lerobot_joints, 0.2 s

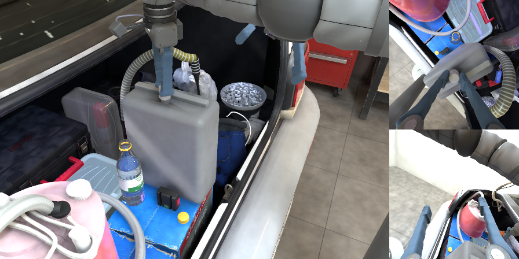R joints 61 64 -76 131 -60 24 -95, 408 -29 631, 14 96 -23, 84 1 55, 124. L joints 92 -10 -103 39 -109 100 -133, 642 -77 513, 0 0 -100, 50 -86 0, 25. Camera 440 584 922, 15 -77 -62, -98 -19 0
{"right_j1.pos": 61.0, "right_j2.pos": 64.3, "right_j3.pos": -75.5, "right_j4.pos": 130.9, "right_j5.pos": -60.2, "right_j6.pos": 23.7, "right_j7.pos": -95.0, "right_grip.pos": 100, "left_j1.pos": 92.3, "left_j2.pos": -9.9, "left_j3.pos": -102.7, "left_j4.pos": 38.7, "left_j5.pos": -109.5, "left_j6.pos": 100.4, "left_j7.pos": -132.9, "left_grip.pos": 20}

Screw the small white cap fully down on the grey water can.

{"right_j1.pos": 55.2, "right_j2.pos": 66.5, "right_j3.pos": -78.2, "right_j4.pos": 130.9, "right_j5.pos": -48.2, "right_j6.pos": 0.3, "right_j7.pos": -84.3, "right_grip.pos": 100, "left_j1.pos": 92.3, "left_j2.pos": -9.7, "left_j3.pos": -102.6, "left_j4.pos": 39.1, "left_j5.pos": -109.4, "left_j6.pos": 100.4, "left_j7.pos": -133.3, "left_grip.pos": 12}
